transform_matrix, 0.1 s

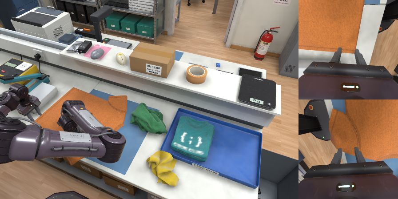R 319 -150 52, 1 0 -100, 100 -9 1, 40. L 383 215 52, 1 0 -100, -100 7 -1, 42. Base. Camera -49 -706 975, 64 29 -72, 40 -92 -1
right matrix: 0.095 0.995 0.011 0.319 0.995 -0.095 0.001 -0.150 0.002 0.011 -1.000 0.052; gripper: 0.040
left matrix: -0.068 -0.998 0.008 0.383 -0.998 0.068 -0.005 0.215 0.004 -0.009 -1.000 0.052; gripper: 0.042
base: 0.000 0.000 0.000

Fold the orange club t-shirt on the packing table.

right matrix: 0.084 0.996 0.009 0.318 0.996 -0.084 -0.002 -0.146 -0.001 0.009 -1.000 0.050
left matrix: -0.085 -0.996 0.004 0.383 -0.996 0.085 -0.001 0.216 0.001 -0.004 -1.000 0.050; gripper: 0.039
